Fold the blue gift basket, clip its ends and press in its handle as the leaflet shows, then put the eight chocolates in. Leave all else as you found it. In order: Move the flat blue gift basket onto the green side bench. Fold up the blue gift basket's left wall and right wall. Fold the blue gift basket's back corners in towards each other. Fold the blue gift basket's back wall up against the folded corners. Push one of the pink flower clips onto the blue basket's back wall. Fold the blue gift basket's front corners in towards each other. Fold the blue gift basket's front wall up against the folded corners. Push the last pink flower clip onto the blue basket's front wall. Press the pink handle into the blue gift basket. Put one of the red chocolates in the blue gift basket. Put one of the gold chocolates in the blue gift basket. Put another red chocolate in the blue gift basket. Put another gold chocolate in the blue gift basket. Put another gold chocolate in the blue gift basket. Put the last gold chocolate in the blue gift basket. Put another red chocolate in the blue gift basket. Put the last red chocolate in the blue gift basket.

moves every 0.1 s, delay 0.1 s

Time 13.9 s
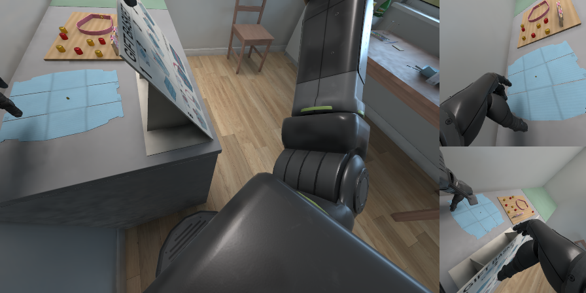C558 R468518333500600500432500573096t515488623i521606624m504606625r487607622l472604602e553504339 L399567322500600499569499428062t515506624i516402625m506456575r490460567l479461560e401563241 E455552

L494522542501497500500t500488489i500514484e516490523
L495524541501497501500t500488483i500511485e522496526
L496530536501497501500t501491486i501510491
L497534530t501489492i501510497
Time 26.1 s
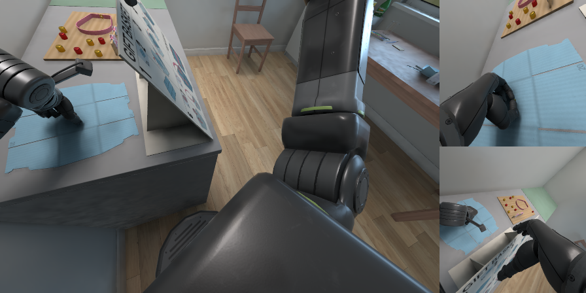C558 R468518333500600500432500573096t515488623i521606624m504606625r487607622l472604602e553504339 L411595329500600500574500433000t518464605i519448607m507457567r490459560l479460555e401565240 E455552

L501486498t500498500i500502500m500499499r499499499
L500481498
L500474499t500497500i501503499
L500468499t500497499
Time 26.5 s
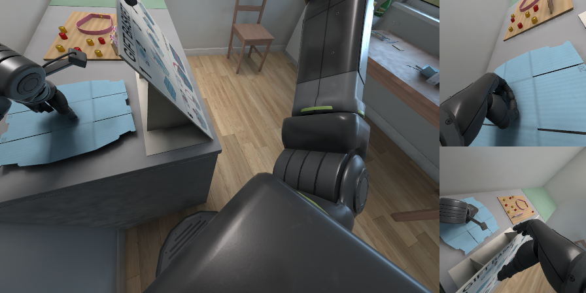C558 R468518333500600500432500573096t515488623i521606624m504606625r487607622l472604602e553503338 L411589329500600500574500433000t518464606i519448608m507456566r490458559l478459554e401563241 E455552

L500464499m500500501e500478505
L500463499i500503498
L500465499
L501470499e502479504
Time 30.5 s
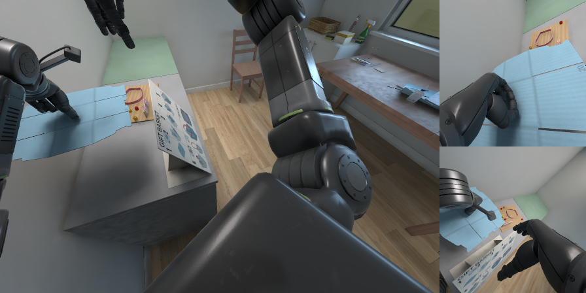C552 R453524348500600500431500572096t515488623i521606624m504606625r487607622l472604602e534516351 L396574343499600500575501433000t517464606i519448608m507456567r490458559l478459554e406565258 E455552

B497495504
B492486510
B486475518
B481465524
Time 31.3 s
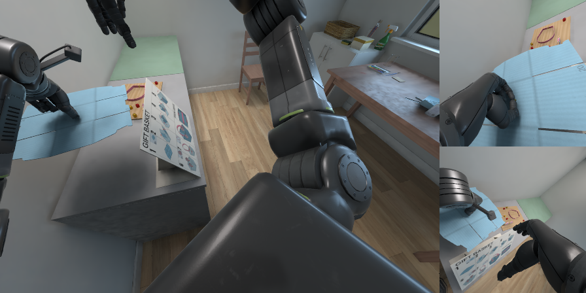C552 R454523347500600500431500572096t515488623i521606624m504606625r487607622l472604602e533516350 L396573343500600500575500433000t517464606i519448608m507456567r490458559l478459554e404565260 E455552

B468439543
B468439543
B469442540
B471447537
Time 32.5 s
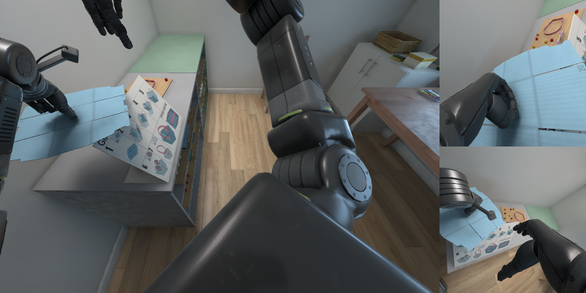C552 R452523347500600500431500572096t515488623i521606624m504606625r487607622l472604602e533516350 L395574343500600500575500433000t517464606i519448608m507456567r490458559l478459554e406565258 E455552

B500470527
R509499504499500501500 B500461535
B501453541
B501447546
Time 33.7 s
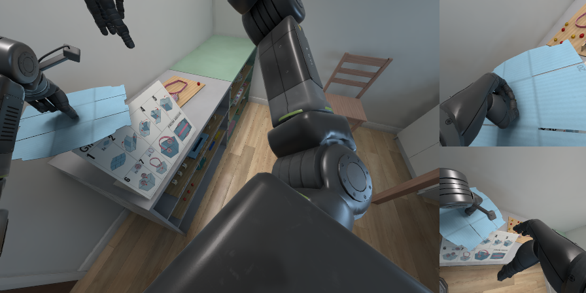C552 R453524348500600500431500572096t515488623i521606624m504606625r487607622l472604602e533516351 L396573343500600500575500433000t517464606i519448608m507456567r490458559l478459554e406564258 E455552

B501464533
B501472526
B500482516
B499491507
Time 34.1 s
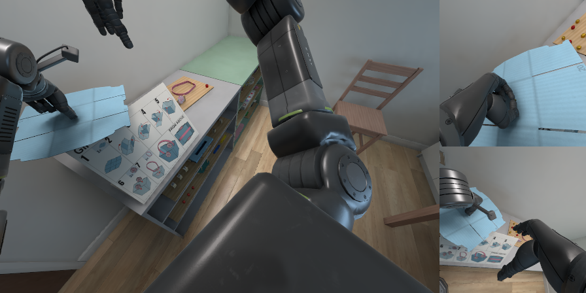C552 R452524347500600500431500572096t515488623i521606624m504606625r487607622l472604602e532516349 L395574343500600500575500433000t517464606i519448608m507456567r490458559l478459554e405565257 E455552

R500498496 B500496502
B501494502
B503487504
B504480505
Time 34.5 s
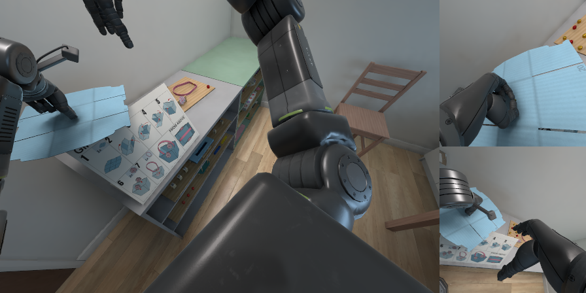C552 R453523347500600500431500572096t515488623i521606624m504606625r487607622l472604602e534516351 L396573343500600500575500433000t517464606i519448608m507456567r490458559l478459554e406565259 E455552

B506473506
B507468508
B508463510
B509458511
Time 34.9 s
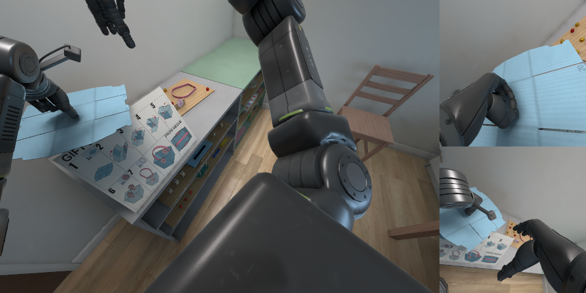C552 R453524348500600500431500572096t515488623i521606624m504606625r487607622l472604602e534517351 L396574344500600500575500433000t517464606i519448608m507456567r490458559l478459554e407564259 E455552

B510453513
B511449514
B511445515
B512442515
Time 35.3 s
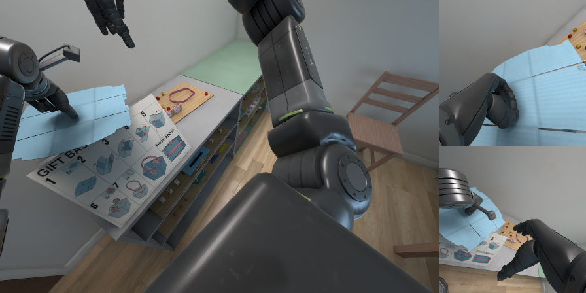C552 R453523348500600500431500572096t515488623i521606624m504606625r487607622l472604602e533516349 L396573344500600500575500433000t517464606i519448608m507456567r490458559l478459554e405564257 E455552

B513440516
B514437516
B514436517
B514435517
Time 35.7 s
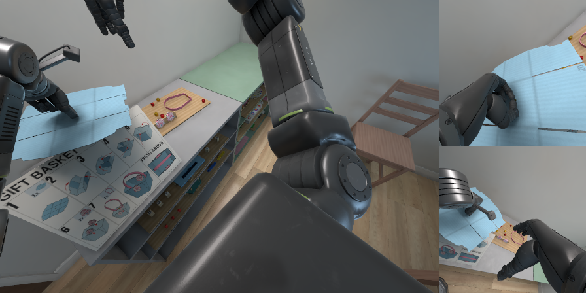C552 R453523348500600500431500572096t515488623i521606624m504606625r487607622l472604602e533516348 L396573344500600500575500433000t517464606i519448608m507456567r490458559l478459554e404564256 E455552

B515434517
B515434517
B514437517
B513438517
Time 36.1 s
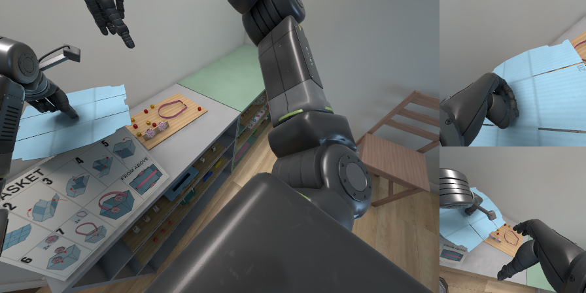C552 R453524348500600500431500572096t515488623i521606624m504606625r487607622l472604602e532516347 L396573343500600500575500433000t517464606i519448608m507456567r490458559l478459554e404564256 E455552

B513439516
B512442515
B512445514
B511450513
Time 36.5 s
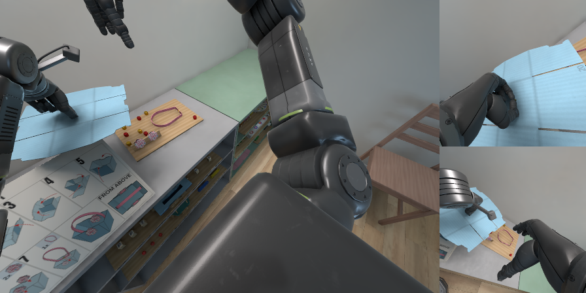C552 R453523347500600500431500572096t515488623i521606624m504606625r487607622l472604602e532516348 L396573343500600500575500433000t517464606i519448608m507456567r490458559l478459554e404564256 E455552

B510454512
B509459511
B508464510
B506469508
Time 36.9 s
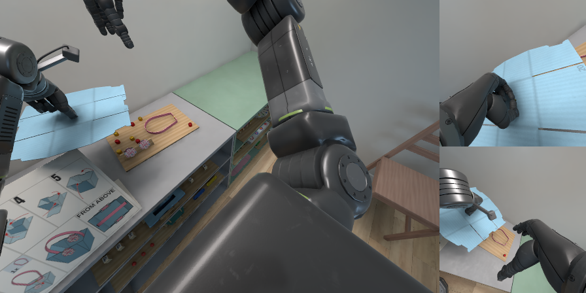C552 R453524347500600500431500572096t515488623i521606624m504606625r487607622l472604602e532516348 L395573343500600500575500433000t517464606i519448608m507456567r490458559l478459554e405564256 E455552

B505475507
B504481505
B503487503
B501493502
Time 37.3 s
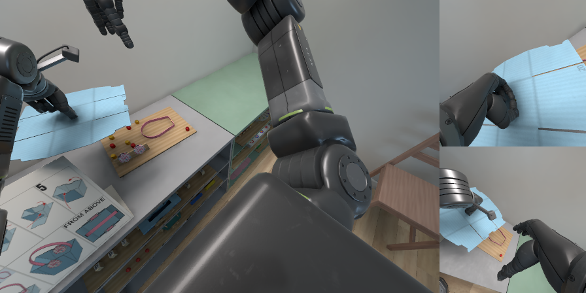C552 R453523347500600500431500572096t515488623i521606624m504606625r487607622l472604602e533516350 L395573343500600500575500433000t517464606i519448608m507456567r490458559l478459554e405565257 E455552

hold
hold
hold
hold
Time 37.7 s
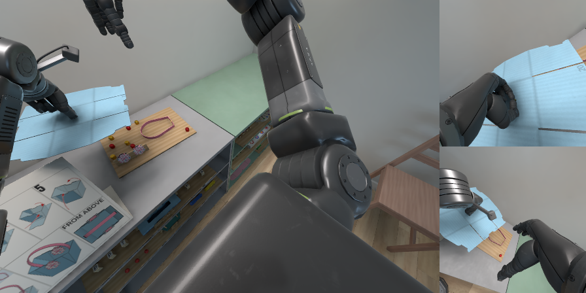C552 R453523347500600500431500572096t515488623i521606624m504606625r487607622l472604602e534516351 L396573343500600500575500433000t517464606i519448608m507456567r490458559l478459554e406565258 E455552

hold
hold
R500499498 L500499498 B500497500
B501492500
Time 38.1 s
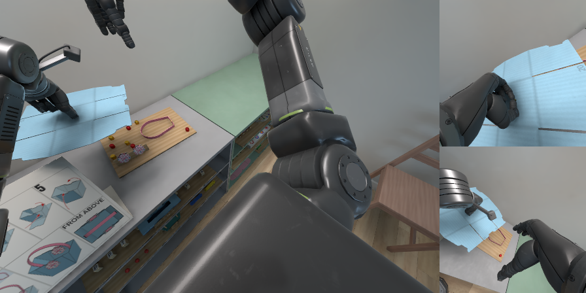C552 R453524348500600500431500572096t515488623i521606624m504606625r487607622l472604602e534516350 L396573343500600500575500433000t517464606i519448608m507456567r490458559l478459554e406564258 E455552

B501486501
B501481501
B502476501
B503471501
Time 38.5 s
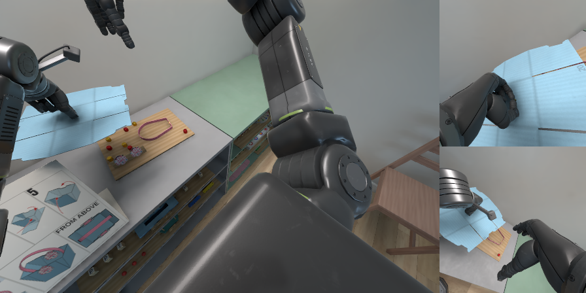C552 R453523348500600500431500572096t515488623i521606624m504606625r487607622l472604602e535516351 L396574343500600500575500433000t517464606i519448608m507456567r490458559l478459554e407565259 E455552

B503466502
B503461502
B503457502
B503452502
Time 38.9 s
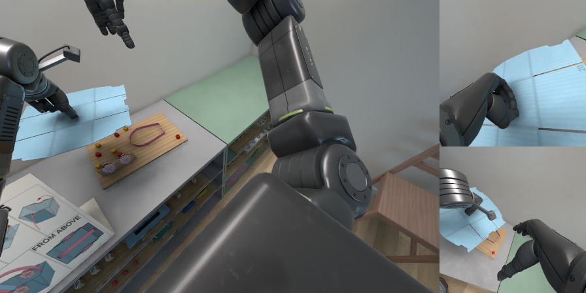C552 R453524348500600500431500572096t515488623i521606624m504606625r487607622l472604602e533516349 L396574343500600500575500433000t517464606i519448608m507456567r490458559l478459554e405564257 E455552

B504448502
B504445502
B505443503
B505440503
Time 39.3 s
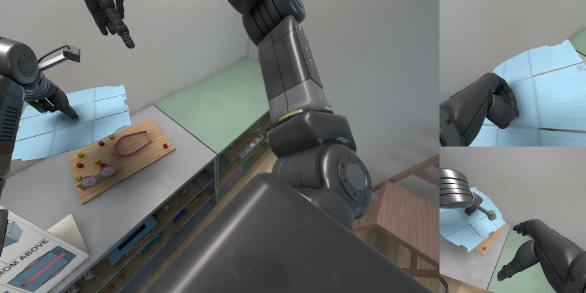C552 R453523347500600500431500572096t515488623i521606624m504606625r487607622l472604602e532516349 L396574343500600500575500433000t517464606i519448608m507456567r490458559l478459554e404565256 E455552

B505438503
B505435503
B505434503
B505433503
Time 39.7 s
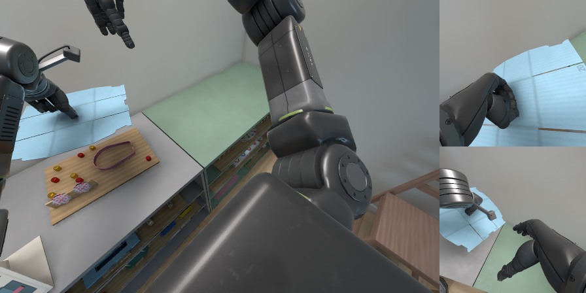C552 R453524347500600500431500572096t515488623i521606624m504606625r487607622l472604602e532516348 L396573343500600500575500433000t517464606i519448608m507456567r490458559l478459554e404565256 E455552

B505434503
B505433503
B505434503
B505434503
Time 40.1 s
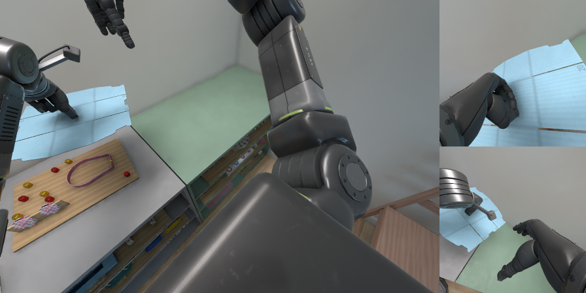C552 R453524347500600500431500572096t515488623i521606624m504606625r487607622l472604602e534516350 L396573343500600500575500433000t517464606i519448608m507456567r490458559l478459554e406564258 E455552

B505436503
B505438502
B505439502
B504442503
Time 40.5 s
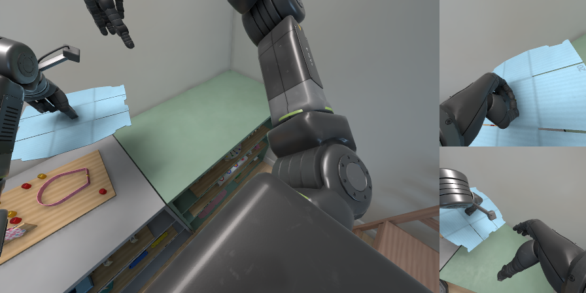C552 R453524347500600500431500572096t515488623i521606624m504606625r487607622l472604602e531516348 L396573343500600500575500433000t517464606i519448608m507456567r490458559l478459554e404565256 E455552

B504445503
B504449502
B504452502
B503457502
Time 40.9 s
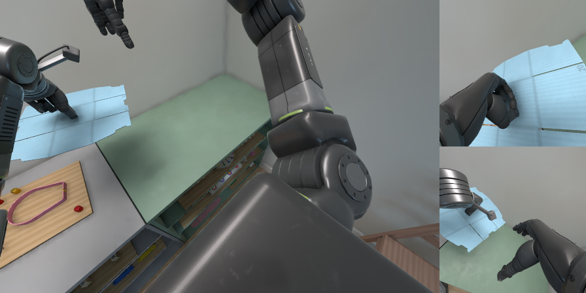C552 R453524347500600500431500572096t515488623i521606624m504606625r487607622l472604602e532516348 L395573343500600500575500433000t517464606i519448608m507456567r490458559l478459554e404565256 E455552

B503461502
B503466501
B502471501
B502476501
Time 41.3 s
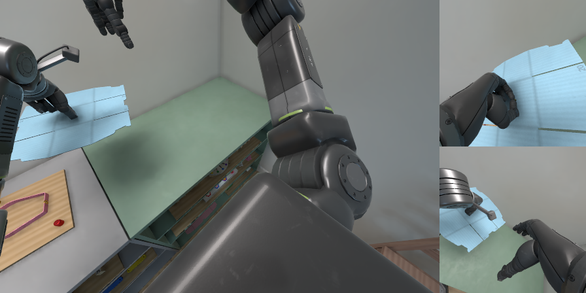C552 R453524347500600500431500572096t515488623i521606624m504606625r487607622l472604602e532516349 L395573343500600500575500433000t517464606i519448608m507456567r490458559l478459554e405565257 E455552

B501481501
B501486501
B500492501
hold
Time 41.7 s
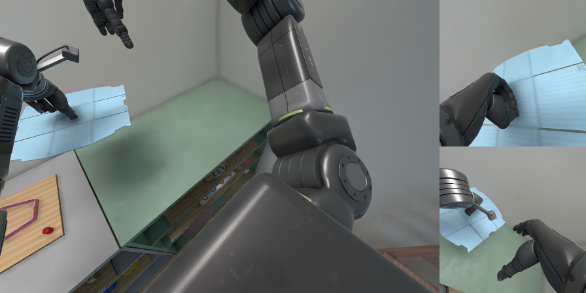C552 R453524347500600500431500572096t515488623i521606624m504606625r487607622l472604602e533516350 L395574343500600500575500433000t517464606i519448608m507456567r490458559l478459554e406565257 E455552

hold
hold
R500502499 L500502499e503505502
R502509500e498513502 L502508500e506515505
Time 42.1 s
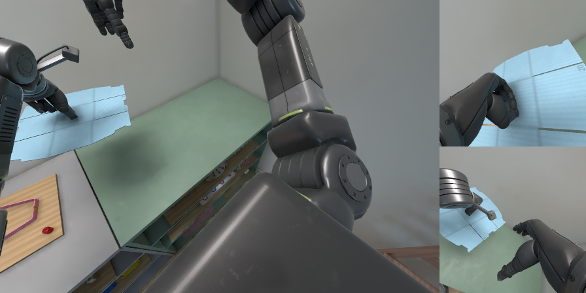C552 R453523347500600500431500572096t515488623i521606624m504606625r487607622l472604602e534516351 L396574343500600500575500433000t517464606i519448608m507456567r490458559l478459554e406565258 E455552

R502517500e496523503 L502518500e508526506
R500524500e496527504 L501524499e507533506
R499527499e496528504 L500527499e506534505
R499525498e497527503 L499525498e505532505
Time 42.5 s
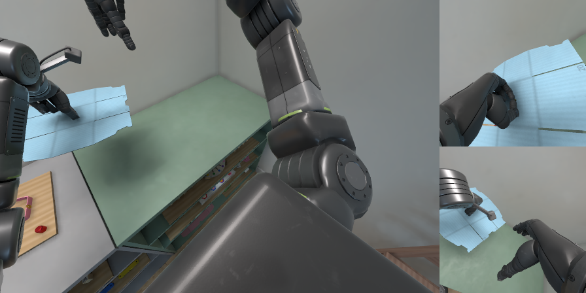C553 R453525347500600500431500572096t515488623i521606624m504606625r487607622l472604602e533517351 L396575343500600500575500433000t517464606i519448608m507456567r490458559l478459554e409567259 E455552

R499522497e496526503 L499523498500500500500e504530505
R500521498e496525503 L500522498e504529506
R500519498e496523503 L500519499e503526506
R500518499e496522503 L500518498e503526506
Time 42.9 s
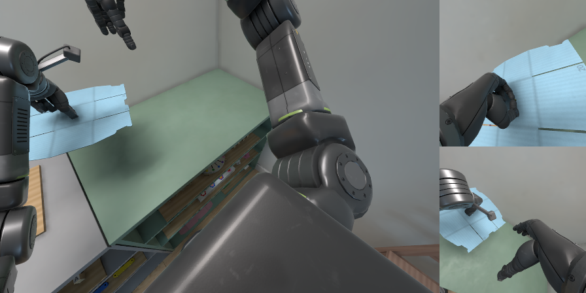C553 R455526346500600500431500572096t515488623i521606624m504606625r487607622l472604602e534519351 L398576341500600500575500433000t517464606i519448608m507456567r490458559l478459554e412571260 E455552

R500516498e496521503 L500516498e504525507
R501511497e495518502 L501510498e504522509
Re496511501 Le505514508
R501499497
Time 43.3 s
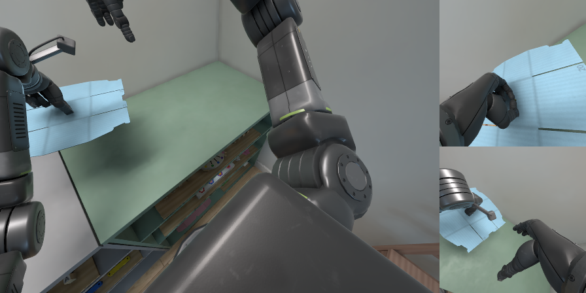C554 R457523343500600500431500572096t515488623i521606624m504606625r487607622l472604602e535518350 L400573339500600500574500433000t517464606i519448608m507456567r490458559l478459554e416572260 E455552

hold
hold
hold
hold
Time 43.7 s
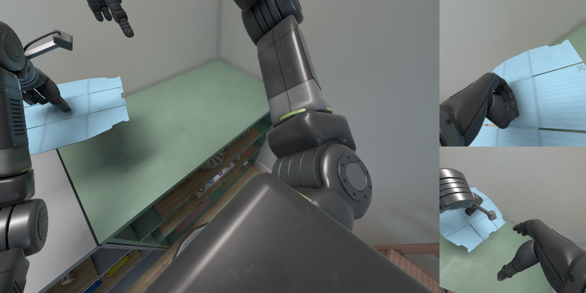C554 R457522343500600500431500572096t515488623i521606624m504606625r487607622l472604602e534519350 L400572339500600500574500433000t517464606i519448608m507456567r490458559l478459554e417573261 E455552

E508499
E530497
E563492
E598488
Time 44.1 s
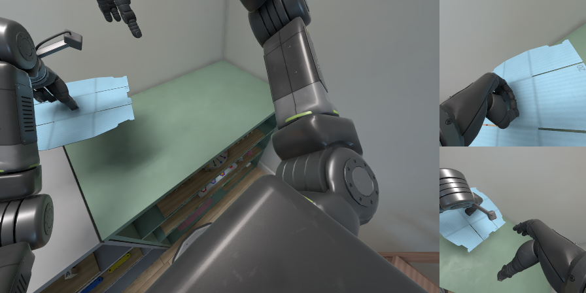C554 R463522346500600500435500576096t515488623i521606624m504606625r487607622l472604602e541519348 L406572345500600500570500429000t517464606i519448608m507456567r490458559l478459554e418573266 E458552

E627484
E645482
E652481
E646482
